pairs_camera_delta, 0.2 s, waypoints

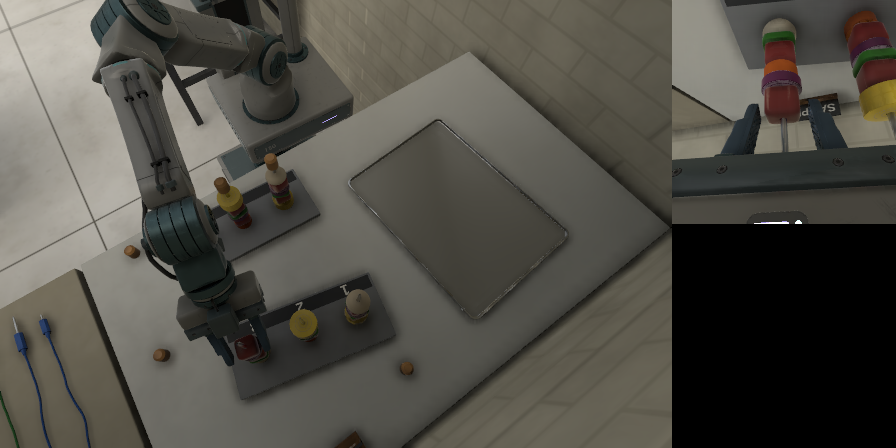R -139 194 561, 23 83 51, 93 -34 14, 48. Base. Camera 712, -1 -40 -92

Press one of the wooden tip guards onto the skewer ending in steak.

position x=-2 y=-9 z=-13 rotation rx=-0.1 ry=+0.0 rz=+0.0 | base forward=+0 left=+0 turn_left=+0.0
